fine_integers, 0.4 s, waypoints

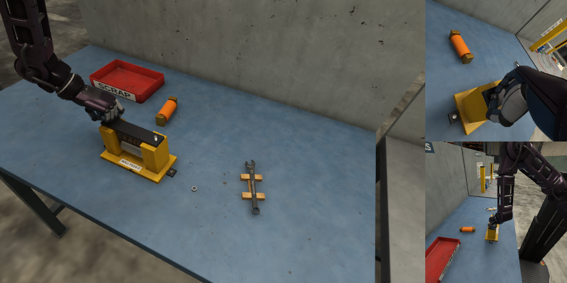R 154 -485 121, 0 0 -100, -75 -66 0, 7, tips 14 25 90, 15 52 91, 6 37 54, -8 34 48, -18 34 44. Base. Camera -326 -208 573, 34 -60 -72, -84 -54 5
15393,-48526,12134,28557,-13016,64,724,1382,2502,8983,1493,5225,9144,563,3746,5363,-813,3371,4831,-1792,3367,4409,0,0,0

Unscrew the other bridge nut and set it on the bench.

15273,-48575,12190,28545,-13024,66,666,1439,2573,9025,1494,5403,9143,563,3640,6128,-810,3397,5320,-1813,3270,4784,-11,-3,-6
